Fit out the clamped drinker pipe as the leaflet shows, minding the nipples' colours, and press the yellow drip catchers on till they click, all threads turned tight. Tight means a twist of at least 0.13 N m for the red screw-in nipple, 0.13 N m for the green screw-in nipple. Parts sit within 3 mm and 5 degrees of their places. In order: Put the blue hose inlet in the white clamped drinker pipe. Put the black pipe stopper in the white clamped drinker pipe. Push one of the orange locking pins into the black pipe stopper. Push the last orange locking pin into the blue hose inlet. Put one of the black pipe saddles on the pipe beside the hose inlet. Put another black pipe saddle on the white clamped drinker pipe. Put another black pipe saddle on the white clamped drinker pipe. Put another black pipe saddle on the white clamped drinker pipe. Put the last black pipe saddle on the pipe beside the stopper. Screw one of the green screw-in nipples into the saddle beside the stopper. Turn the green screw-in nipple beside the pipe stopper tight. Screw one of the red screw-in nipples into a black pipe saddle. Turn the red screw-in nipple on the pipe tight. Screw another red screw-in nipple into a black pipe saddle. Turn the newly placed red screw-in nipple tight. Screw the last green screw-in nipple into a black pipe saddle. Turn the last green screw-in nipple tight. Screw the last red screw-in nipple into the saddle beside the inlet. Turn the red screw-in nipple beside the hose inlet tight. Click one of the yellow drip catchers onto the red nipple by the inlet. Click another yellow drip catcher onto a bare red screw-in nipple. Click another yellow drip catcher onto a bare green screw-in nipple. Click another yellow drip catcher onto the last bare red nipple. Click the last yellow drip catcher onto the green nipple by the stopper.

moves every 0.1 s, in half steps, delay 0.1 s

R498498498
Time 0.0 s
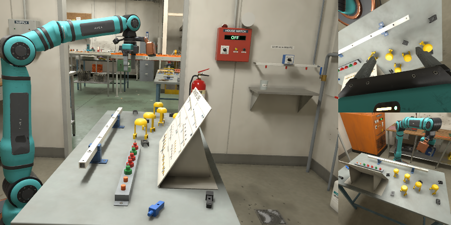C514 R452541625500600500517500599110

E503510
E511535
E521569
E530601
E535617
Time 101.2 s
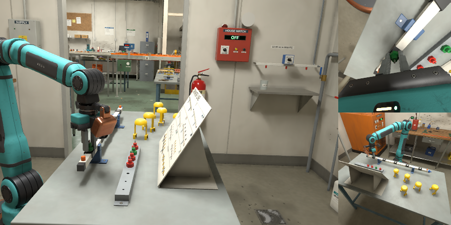C514 R439597479500600500577500564022

R499496502500646500500
R499496502500646500500
R498496501500646500500
R498496502500646500500
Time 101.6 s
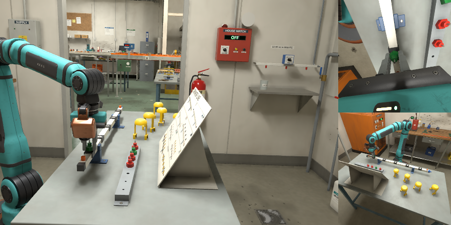C514 R438597479500600500599500488022

R498496502500646500500
R499496503500646500500
R499496503500646500500
R499496501500646500500
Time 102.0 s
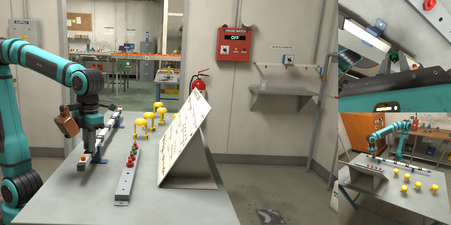C514 R438597479500600500559500419022

R499496502500644500500
R499496502500628500500
R500496502500606500500
R500496502500568500500
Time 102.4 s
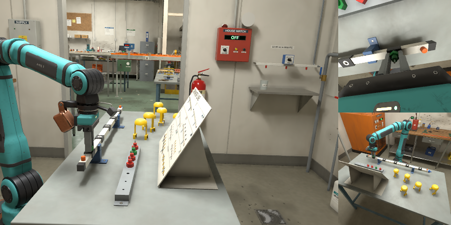C514 R438597480500600500489500401022

hold
hold
hold
hold
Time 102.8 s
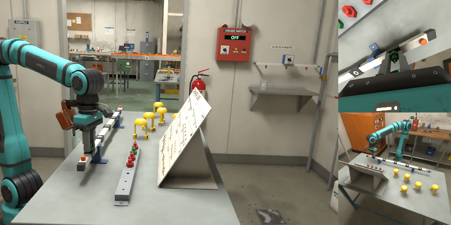C514 R438597480500600500474500403022

R498496501500500500510
hold
hold
hold
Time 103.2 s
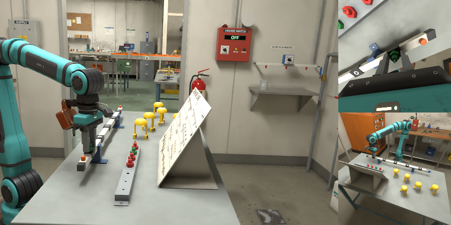C514 R438597480500600500474500403032

hold
R498498501500482500500
R499498502500454500500
R499498502500418500500
R498498502500386500500
R498498500500368500500
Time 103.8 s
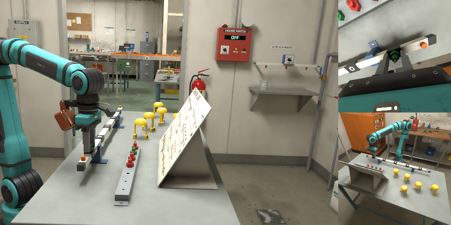C514 R438597480500600500501500400032

R498498500500358500500
R498498499500356500500
R499498502498354499500
R499498502498354499500
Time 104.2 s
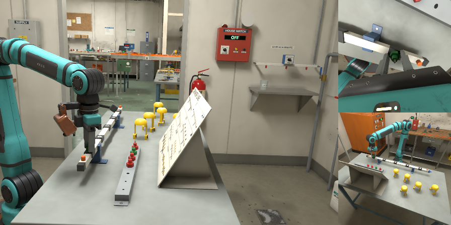C514 R438597480499600500571501430032

R498498501499354498500
R498498501500354500500
R498498501500354500500
R498498500500354500500
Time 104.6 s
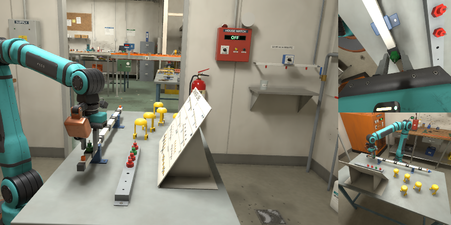C514 R438597480500600500600500504032

R498498500500354500500
R498498499500354500500
R497498501500354500500
R499498501501354499500
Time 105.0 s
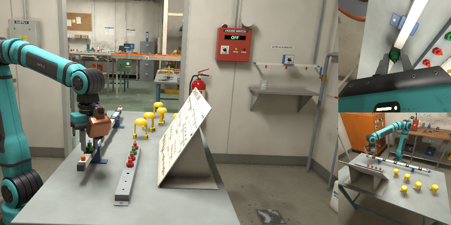C514 R438597480500600500565501576032

R498498501502354499500
R498498501502354499500
R498498500500354500500
R498498500500354500500
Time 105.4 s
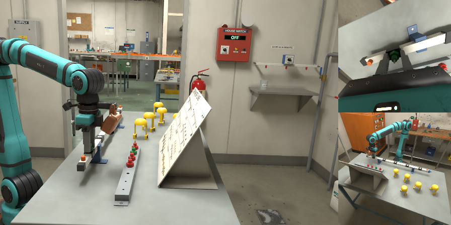C514 R438597480500600500489500599032

R498498500500354500500
R500498500500354500500
R499498502500354500500
R499498501500354500500
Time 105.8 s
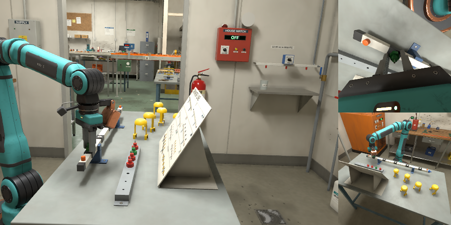C514 R438597480500600500420500560032

R498498501500364500500
R498498501500380500500
R498498500500410500500
hold
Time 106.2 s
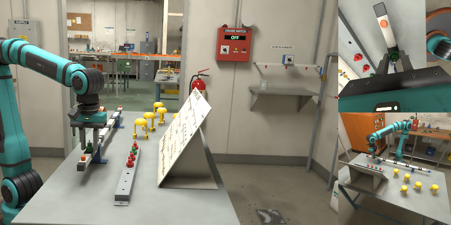C514 R438597480500600500401500490032

R498498500500476500468
hold
hold
hold
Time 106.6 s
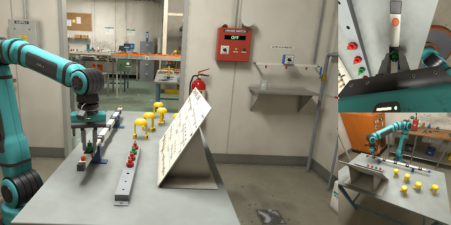C514 R438597480500600500404500474022

R498498501500516500500
R498498501500544500500
R498498501500578500500
R498498502500610500500
